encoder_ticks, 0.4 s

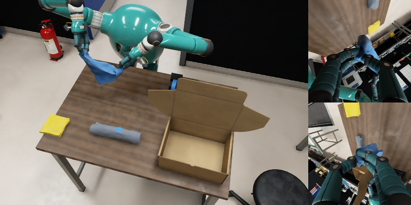R joints 165 68 -87 95 -69 85 67, 518 -94 360, 51 20 -84, -86 10 -50, 0, tips 0 -5 146, 12 2 145, -12 5 149. L joints 127 84 -59 110 -58 65 36, 490 86 282, 27 -68 -68, 81 -23 55, 0, tips 0 7 142, 12 -8 145, -12 -6 144. Torso joints 350. Base. Camera 1321 470 1184, -58 -15 -80, -25 97 1
3921,2821,1054,3130,1258,3021,2813,0,0,-5,146,12,2,145,-12,5,149,3496,3001,1379,3303,1389,2786,2462,0,0,7,142,12,-8,145,-12,-6,144,350,0,0,2048

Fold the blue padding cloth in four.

3915,2768,1106,3125,1186,3108,2834,0,0,22,128,12,-17,135,-12,-21,134,3480,3016,1372,3329,1387,2759,2491,0,0,-10,132,12,8,138,-12,7,138,350,0,0,2048
